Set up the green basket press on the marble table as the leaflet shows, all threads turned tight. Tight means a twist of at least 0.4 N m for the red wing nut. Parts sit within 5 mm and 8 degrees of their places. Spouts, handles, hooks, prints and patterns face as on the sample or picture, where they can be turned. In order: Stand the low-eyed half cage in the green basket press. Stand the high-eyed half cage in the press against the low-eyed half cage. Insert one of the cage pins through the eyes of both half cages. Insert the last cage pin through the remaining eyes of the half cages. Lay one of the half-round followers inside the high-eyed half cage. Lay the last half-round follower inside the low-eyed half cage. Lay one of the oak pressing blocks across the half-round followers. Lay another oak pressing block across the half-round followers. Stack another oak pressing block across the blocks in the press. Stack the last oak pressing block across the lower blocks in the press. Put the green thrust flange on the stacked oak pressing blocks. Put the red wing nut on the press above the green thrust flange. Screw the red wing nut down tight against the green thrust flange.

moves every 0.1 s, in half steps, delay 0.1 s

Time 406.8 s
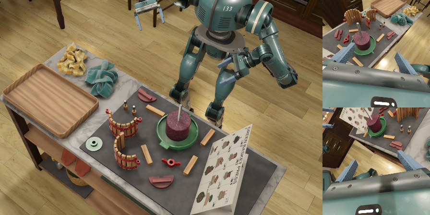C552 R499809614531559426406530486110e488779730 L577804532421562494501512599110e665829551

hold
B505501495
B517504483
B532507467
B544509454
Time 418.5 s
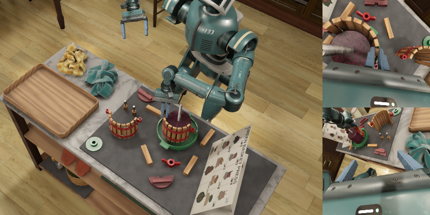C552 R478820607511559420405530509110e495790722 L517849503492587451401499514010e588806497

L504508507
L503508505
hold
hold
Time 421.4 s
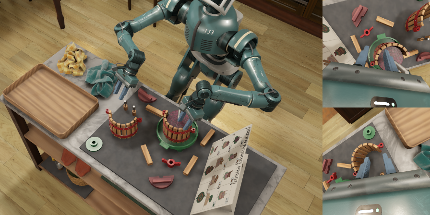C552 R462843524459582461440508580036e464820614 L537834481467593485457499590040e627802496

R554522420510522497500 L516532483501524496500
R547518428510520497500 L508526492499516498500
R537516443508516498500e578464434 L503518495499508498500
R527510460504510499500e557464456
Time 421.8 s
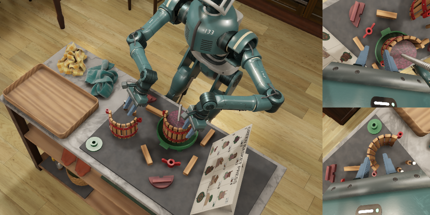C552 R474848506454586476455502589036e483815591 L541841476467594491474500596040e630804497

R513504478502506499500e535478476
R506502492e514496492 L501500502
Le502494499
hold
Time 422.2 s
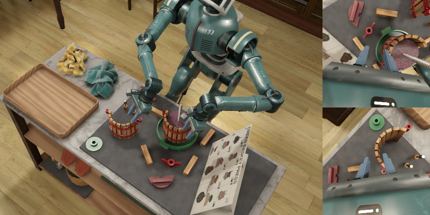C552 R478849500454586480460500592036e492810585 L541842476467594492475500597040e630804497

hold
hold
R493512498
R488524495
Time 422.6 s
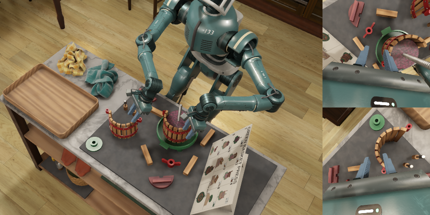C552 R478849500454586480460500592036e491810585 L541842476467594491475500597040e630804497

R486534495
R486536495
R486534495
R488530495
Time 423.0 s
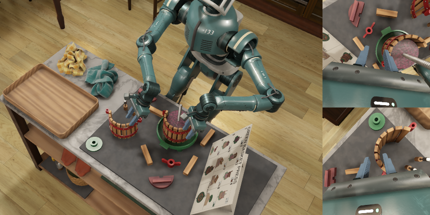C552 R474857499454586480460500592036e493814585 L541842476467594491475500597040e630804497

R491524496
R493518498
R496510499
R498504499
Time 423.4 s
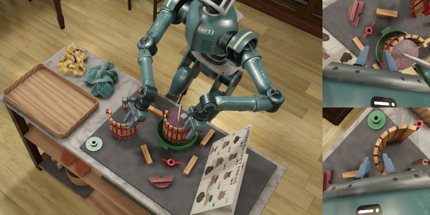C552 R473862499454586480460500592036e494815584 L541842476467594491475500597040e630804497

hold
R502500499500500500464
hold
hold
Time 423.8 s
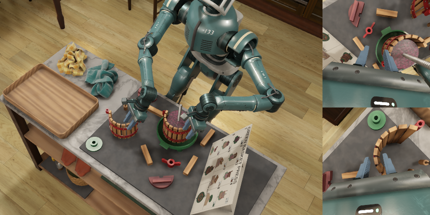C552 R472862498454586480460500592035e494815584 L541842476467594491475500597040e630804497

hold
hold
hold
hold
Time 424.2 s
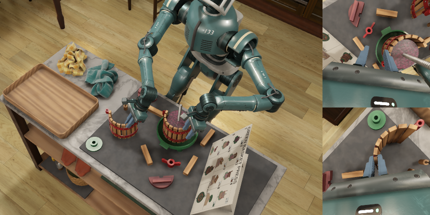C552 R473862498454586480460500592010e494815584 L541842476467594491475500597040e630804497

hold
R500480500500498500500 L516492500
R500460500500494500500 L537482501
R502450499501482502500 L563470504
R506452500501472502500 L583462503
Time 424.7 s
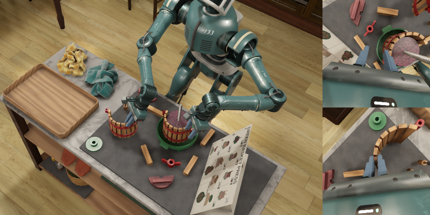C552 R472858498455587479458500591010e493813585 L545840476467594492475500597040e634803498

R506454498501466502500 L594458504
R506454498501462502500 L594460504
R506454498500462500500 L586464504
R508454498500464500500 L573468504
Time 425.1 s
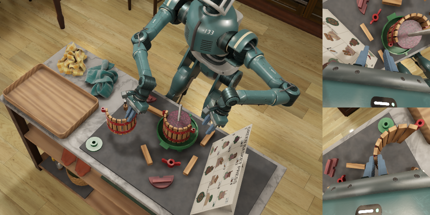C552 R474848498461587469437499578010e485811589 L565832477467594491475500597040e650802505

R508452500501464502500 L554478502
R508454500499464502500 L535486501
R506454500498464501500 L516492500
R506454500500464500500
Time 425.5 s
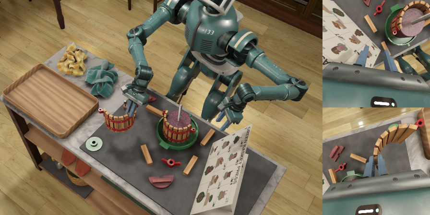C552 R476838498471587459418500557010e480807593 L577826478467594491475500597040e658801511

R509456504501462502500
R511462510501462502500
R512466513499464502500
R511470520499464502500
